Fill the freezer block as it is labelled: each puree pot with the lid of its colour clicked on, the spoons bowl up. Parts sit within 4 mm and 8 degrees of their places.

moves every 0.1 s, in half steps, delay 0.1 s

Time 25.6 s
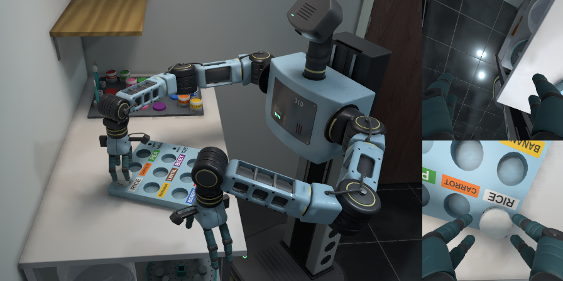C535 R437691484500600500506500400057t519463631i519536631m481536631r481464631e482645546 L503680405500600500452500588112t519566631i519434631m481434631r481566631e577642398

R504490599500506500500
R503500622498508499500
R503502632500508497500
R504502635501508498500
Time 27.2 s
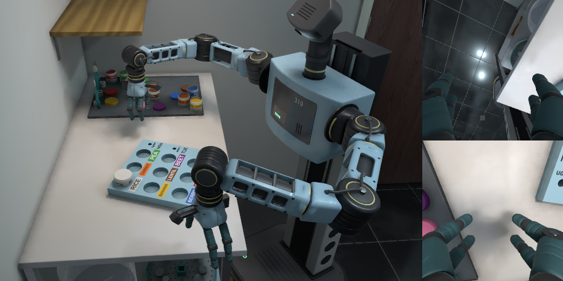C535 R438691570500600499488499401057t519463631i519536631m481536631r481464631e499645613 L503680406500600500452500588112t519566631i519434631m481434631r481566631e577642398

R505502633503508500500
R505502633501510498500
R505500633500508500500
R505500633502508501500
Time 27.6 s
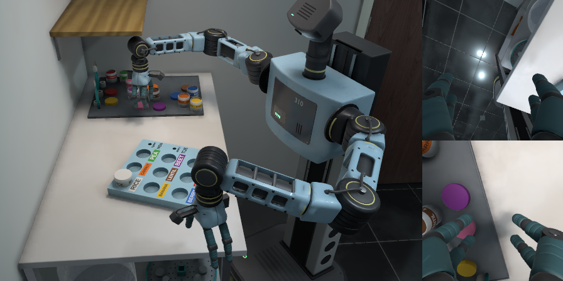C535 R438692593500600499483499401057t519463631i519536631m481536631r481464631e508642621 L503680406500600500452500588112t519566631i519434631m481434631r481566631e577642398

R505500633502508501500
R506502632503508500500
R504502631503508500500
R504502631503508500500
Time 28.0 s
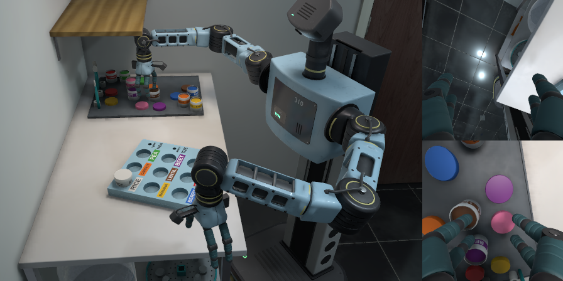C535 R439692616500600499479499402057t519463631i519536631m481536631r481464631e515640625 L503679406500600500452500588112t519566631i519434631m481434631r481566631e577642398

R504500631502508501500
R505500626502508501500
R504500618502508501500
R504500592
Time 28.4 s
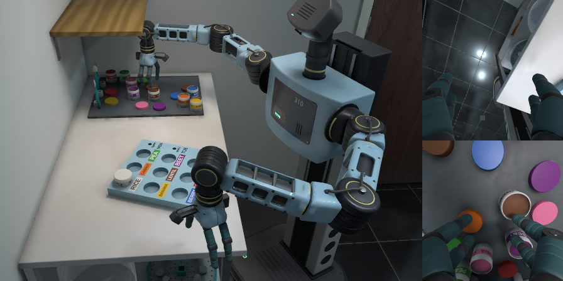C535 R439693638500600499474499403057t519463631i519536631m481536631r481464631e515640625 L503679406500600500452500588112t519566631i519434631m481434631r481566631e577642398

R503500564503504500500
R503500532
hold
R503498502502502501500
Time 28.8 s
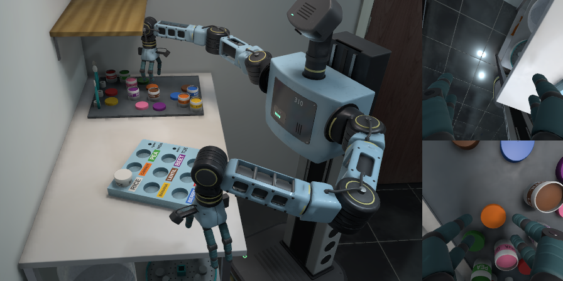C535 R439693649501600499472499404057t519463631i519536631m481536631r481464631e511641623 L503680406500600500452500588112t519566631i519434631m481434631r481566631e577642398

R503498500
hold
hold
hold
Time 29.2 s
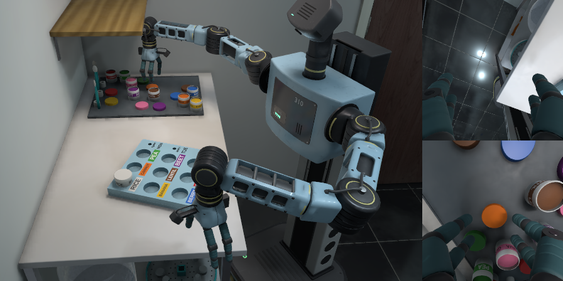C535 R439693649500600500471500404057t519463631i519536631m481536631r481464631e511641623 L503680406500600500452500588112t519566631i519434631m481434631r481566631e577642398

hold
R501496496
hold
hold
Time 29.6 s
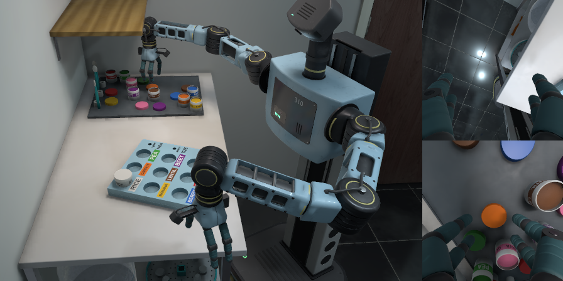C535 R439693649500600500471500404057t519463631i519536631m481536631r481464631e511641623 L503680406500600500452500588112t519566631i519434631m481434631r481566631e577642398

hold
hold
R504508498
R502518497500498500500
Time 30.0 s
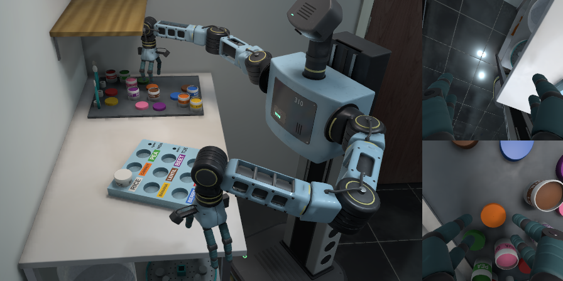C535 R439693649500600500471500404057t519463631i519536631m481536631r481464631e511641623 L503680406500600500452500588112t519566631i519434631m481434631r481566631e577642398

R502538497
R501552496
R502558497
R501552498
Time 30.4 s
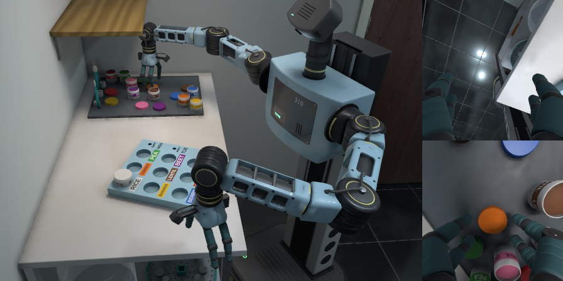C535 R439700648500600500472500404057t519463631i519536631m481536631r481464631e511641623 L503680406500600500452500588112t519566631i519434631m481434631r481566631e577642398

R503538500
R503526500
hold
hold
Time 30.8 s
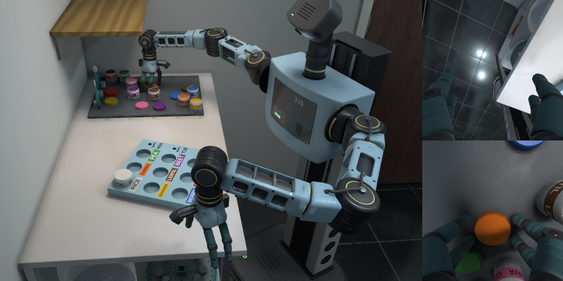C535 R439706648500600500472500404057t519463631i519536631m481536631r481464631e511643623 L503679406500600500452500588112t519566631i519434631m481434631r481566631e577642398

hold
hold
Rt500512501i500488501m500488500r500512500
hold
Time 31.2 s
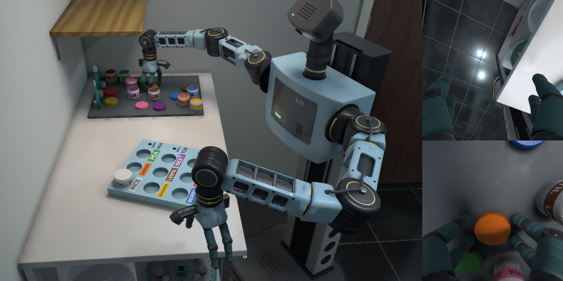C535 R439706648500600500472500404056t519464631i519536631m481536631r481463631e511643623 L503680406500600500452500588112t519566631i519434631m481434631r481566631e577642398

Rt500511500i500488500
Rt500506500i500494500m500494500r500506500
R501506498t500502499i500498499m500498499r500502499
Rt500505499i500492498m500492498r500509498
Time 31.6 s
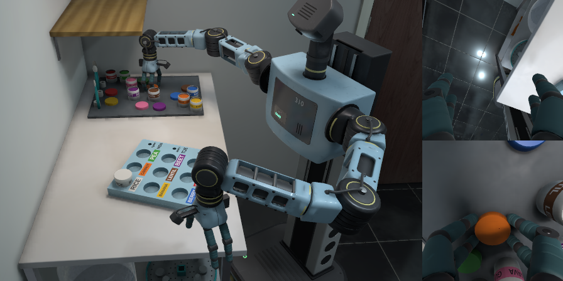C535 R439706648500600500472500404041t519472632i519528632m481529632r481470632e511643622 L503680406500600500452500588112t519566631i519434631m481434631r481566631e577642398

Rt500509497i500486496m500486496r500515496
Rt500511497i500483495m500482495r500518495
Ri500484496
Rm500484496r500517496
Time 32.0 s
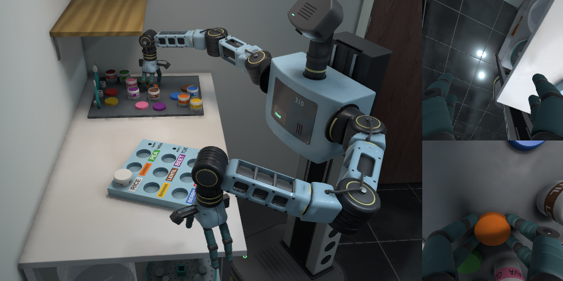C535 R439706648500600500472500404038t519473631i519527631m481528631r481472631e511643622 L503680406500600500452500588112t519566631i519434631m481434631r481566631e577642398

hold
hold
R502490497
R507476495
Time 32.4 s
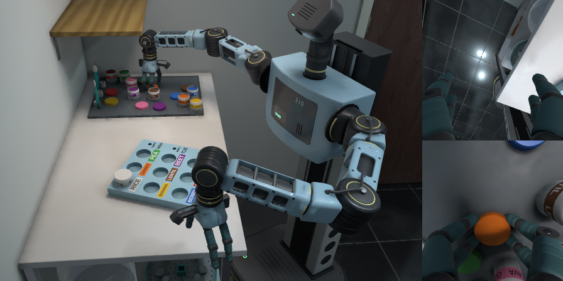C535 R439706648500600500472500404038t519473631i519527631m481528631r481472631e511643622 L503680406500600500452500588112t519566631i519434631m481434631r481566631e577642398

R519452482
R537432468
R559424447
R575428434
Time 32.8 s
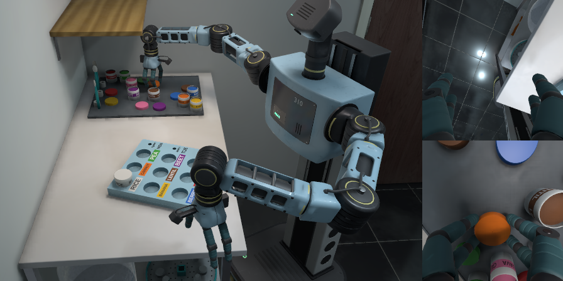C535 R442699645500600500472500404038t519473631i519527631m481528631r481472631e515640625 L503679406500600500452500588112t519566631i519434631m481434631r481566631e577642398

R587442421
R595456414e597462522
R600474411498500499500e594470516
R602488409e589474509
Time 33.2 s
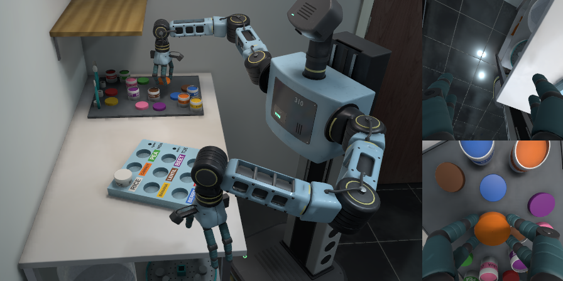C535 R456689632499600501472501404038t519473631i519527631m481528631r481472631e531631631 L503679406500600500452500588112t519566631i519434631m481434631r481566631e577642398

R599496412e580482504
R591498416
R573498433
R553500452
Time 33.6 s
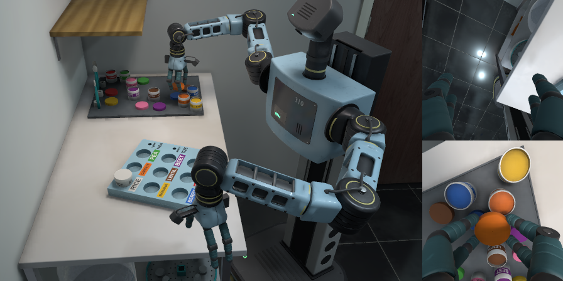C535 R472688617499600501472501404038t519473631i519527631m481528631r481472631e546627632 L503679406500600500452500588112t519566631i519434631m481434631r481566631e577642398

R530500475
hold
hold
R503498500
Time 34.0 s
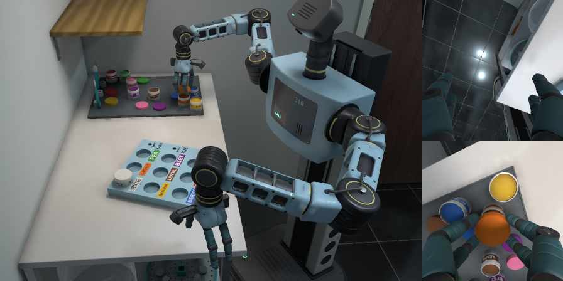C535 R477689613500600500472500404038t519473631i519527631m481528631r481472631e551626631 L503680406500600500452500588112t519566631i519434631m481434631r481566631e577642398

hold
hold
R501512498t499513497i500479494m500479494r500522494
R501526498i500478493m500478493r500523493
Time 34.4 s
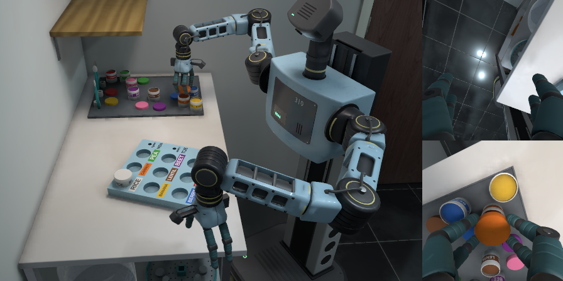C535 R477689613500600500472500404038t519473631i519527631m481528631r481472631e551626631 L503680406500600500452500588112t519566631i519434631m481434631r481566631e577642398

R501536498t499514496m500477493
R503536500
R503532500
R503528500
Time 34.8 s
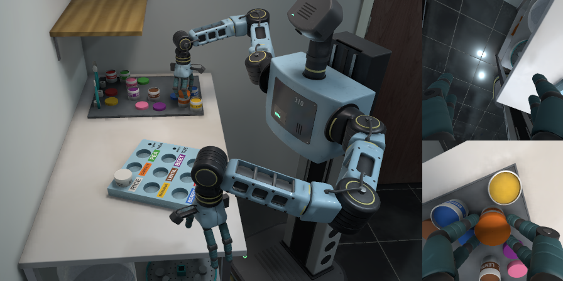C535 R477695613500600500472500404037t519474630i519527631m481528631r481472631e550626631 L503680406500600500452500588112t519566631i519434631m481434631r481566631e577642398

R503524500
R503524500
R503528500
R503532500
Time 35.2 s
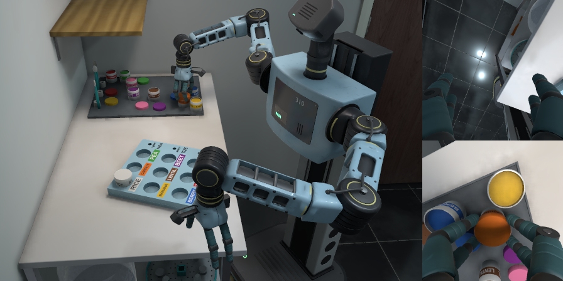C535 R477697613499600500472500404037t519474630i519526630m481528631r481472631e550626631 L503680405500600500452500588112t519566631i519434631m481434631r481566631e577642398

R500530500
R502528501
R502516501e499510502
R502502501
